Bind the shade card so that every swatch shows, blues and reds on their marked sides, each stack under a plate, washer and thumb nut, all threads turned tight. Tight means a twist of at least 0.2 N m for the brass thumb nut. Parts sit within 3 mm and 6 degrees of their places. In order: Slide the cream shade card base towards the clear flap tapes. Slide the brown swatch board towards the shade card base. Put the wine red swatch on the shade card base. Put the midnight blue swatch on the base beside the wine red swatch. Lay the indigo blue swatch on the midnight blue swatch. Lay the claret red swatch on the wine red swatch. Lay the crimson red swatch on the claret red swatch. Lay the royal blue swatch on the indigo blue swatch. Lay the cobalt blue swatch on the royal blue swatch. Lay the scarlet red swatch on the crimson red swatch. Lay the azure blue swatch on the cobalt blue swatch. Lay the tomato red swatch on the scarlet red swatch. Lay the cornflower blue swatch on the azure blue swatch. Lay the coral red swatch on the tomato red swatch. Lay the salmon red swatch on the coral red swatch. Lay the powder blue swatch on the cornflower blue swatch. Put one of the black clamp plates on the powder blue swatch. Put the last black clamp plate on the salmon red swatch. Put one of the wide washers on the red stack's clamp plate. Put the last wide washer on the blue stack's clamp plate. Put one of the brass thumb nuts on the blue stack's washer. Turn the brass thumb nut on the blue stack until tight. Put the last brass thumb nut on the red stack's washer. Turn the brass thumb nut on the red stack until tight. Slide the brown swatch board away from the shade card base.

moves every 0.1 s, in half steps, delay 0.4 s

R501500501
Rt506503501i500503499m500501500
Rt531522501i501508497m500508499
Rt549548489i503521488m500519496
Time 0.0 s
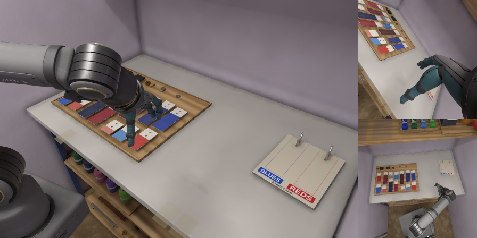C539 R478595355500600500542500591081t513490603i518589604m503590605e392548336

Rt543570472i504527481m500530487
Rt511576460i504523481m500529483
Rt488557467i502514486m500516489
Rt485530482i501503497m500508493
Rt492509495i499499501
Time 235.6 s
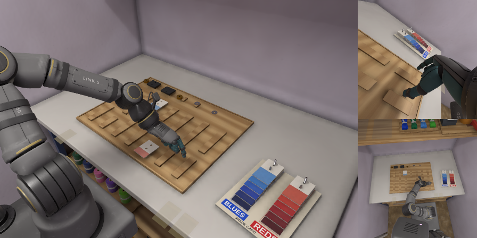C539 R488648393517597517574498433044t513501605i512578606m506536562e402565367

R446544523
R475536511
R492524506
hold
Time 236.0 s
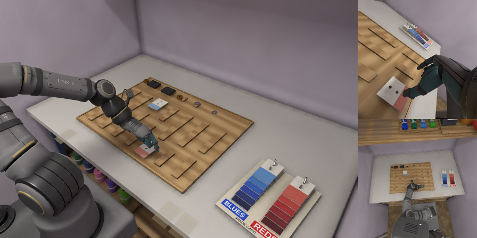C539 R468651401516597517576499435044t513501605i512578606m506536562e391568360

hold
hold
hold
hold
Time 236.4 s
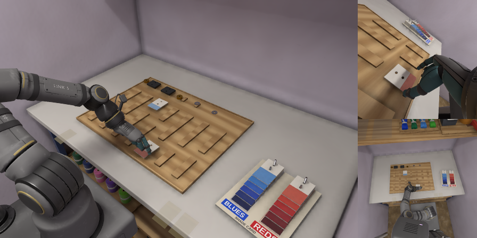C539 R463656403516597516576499435044t513501605i512578606m506536562e388571361

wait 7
R501502501500504500500
R499504504500508500500
R499510504
R499514504500506500500
R501520501
R500524500
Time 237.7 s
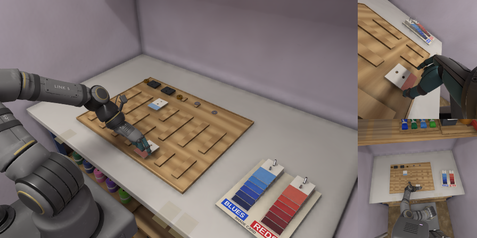C539 R463657403516597516575499434044t513501605i512578606m506536562e388572362

R503522500
R501518499
R503510500
hold
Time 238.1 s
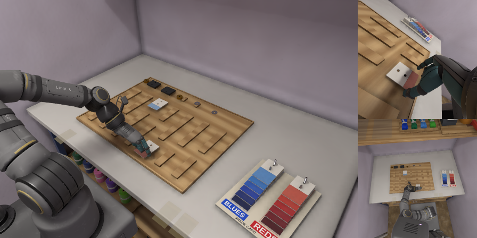C539 R462659404517597516573499432044t513501605i512578606m506536562e388573364

hold
hold
Rt500502500i500498500
Rt500508500i500493500
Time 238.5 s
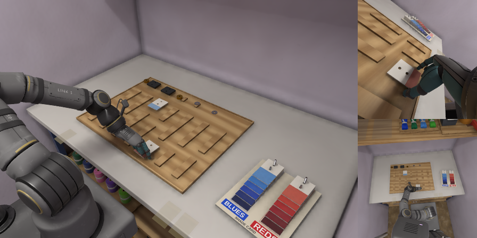C539 R462662404517597516573499432044t513501605i512578606m506536562e388575365

Rt500501500i500499500
Rt500506500i501495500m500500499
Rt500502500i500498500m500500501
Rt500503500i500497500
Rt500503500i500496500m500500501
Rt500499500i500501500
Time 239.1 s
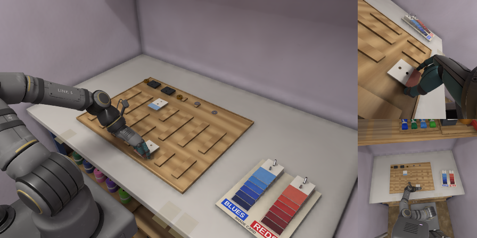C539 R462662404517597516573499432038t513505605i512574606m506536562e388575366

Rt500505500i500495500m500500499
Rt501511499i501489499m500500497
Rt501515499i501485499
Rm500500497
Rt500516498i501484498m500500497
Rt501516498
Rm500500497
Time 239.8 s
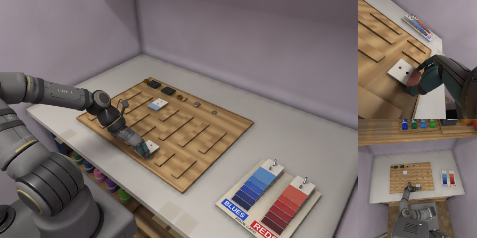C539 R462662404517597516573499432032t513508605i513570605m506536561e388575366

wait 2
R504478499m500500497
R510454496
R531428489
R555416479
R589428464500502500500m500501499
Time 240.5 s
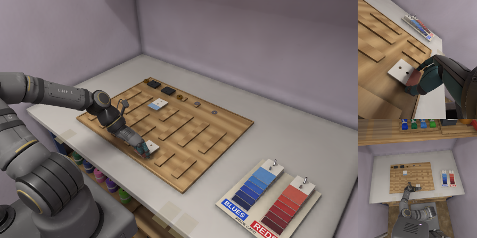C539 R462662404517597516573499432032t513508604i512570605m506536556e388575366

R616448454e554464511
R635472446501502499500
R643488441501502499500
R645496441501502499500
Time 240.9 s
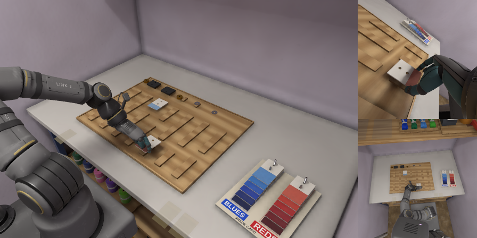C539 R466653403516597516573499432032t513508604i512570605m506536554e389571362

R645498441
R648498441501502499500
R648500441
R648500441
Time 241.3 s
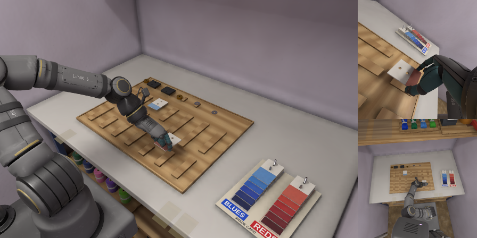C539 R484647395516597516572499431032t513508604i512570605m506537553e399565365

R648500441501502496500
R648500441
R647500440
R648500441501502499500
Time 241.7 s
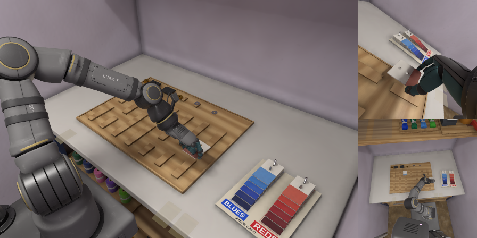C539 R507646386516597516572500430032t513508604i512570605m506537553e414563373

R645500441
R647500443501502499500
R647502443
R644502443503502497500
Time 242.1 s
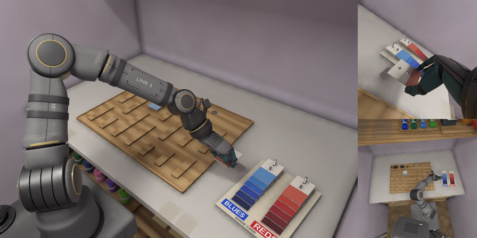C539 R530646377518597516571499429032t513508604i512570605m506537553e433564377

R635504446
R616508454
R592512464
R559516480
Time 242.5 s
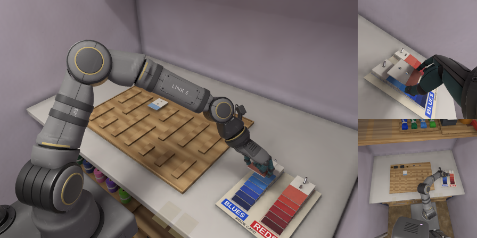C539 R552646368518597516570499429032t513508604i512570605m506537553e453568375

R531518491
R511516497
R503514500
Rt500516498
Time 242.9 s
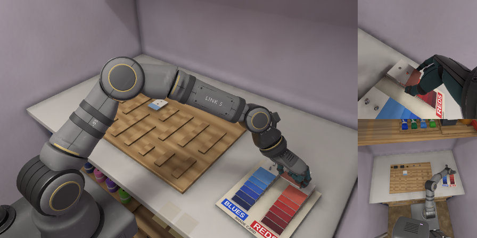C539 R572647360519597517570499428032t513508604i512570605m506537553e469575370

hold
hold
hold
hold
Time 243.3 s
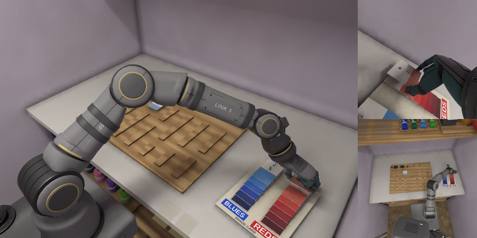C539 R576649359519597517570499428032t513508604i512570605m506537553e473578369

hold
R499500501
hold
hold
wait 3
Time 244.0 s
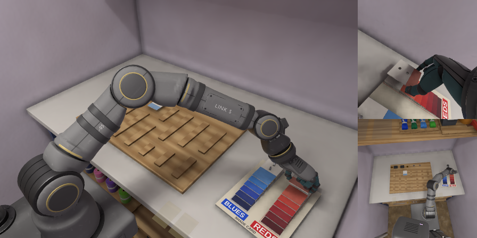C539 R575650359519597517570499428032t512509604i512570605m506537553e473578369

R500498500
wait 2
R500502500500502500500
R500508500
R499512501
R501512501
R500510500
R501508499
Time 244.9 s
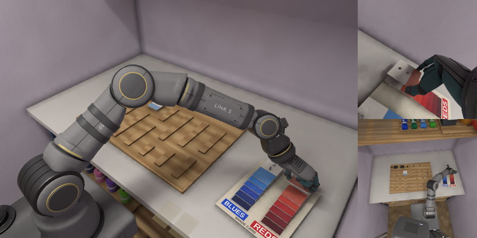C539 R575650359519597517569499428032t512509604i512570605m506537553e473578369

R499506499
R499506499
R497504500
R499504501
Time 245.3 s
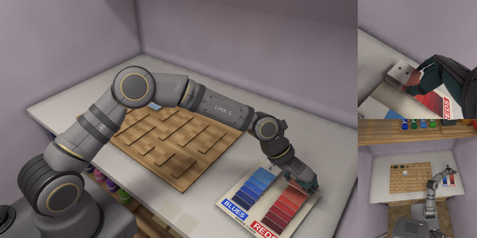C539 R575652359519597517569499428032t512508604i512570605m506537553e473579370

R500504503
R501504501
R500504500
R501504499
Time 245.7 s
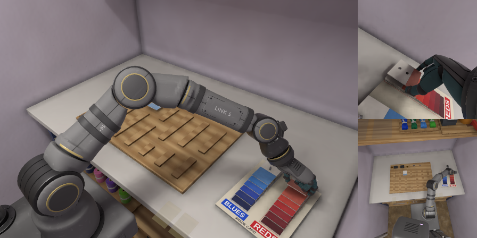C539 R575653359519597517569499428032t512509604i512570605m506537553e473580370

hold
hold
R500500500
hold
